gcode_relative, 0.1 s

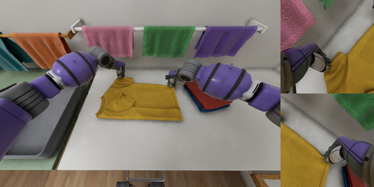R 594 -182 829, 0 0 -100, 100 0 0, 0, tips 14 43 125, 21 54 127, 2 50 125, -12 47 122. L 654 117 846, 0 0 -100, -91 42 0, 0, tips 15 -40 124, 22 -52 126, 5 -51 126, -13 -47 122. Base. Head 0 52. Camera 168 0 1288, 62 0 -78, 0 -100 0

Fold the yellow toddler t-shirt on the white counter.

T1 G91 G1 X-2.1 Y-0.2 Z2.7
T2 G91 G1 X-5.5 Y0.1 Z6.2 A0.0 B0.0 C1.9 S0.0
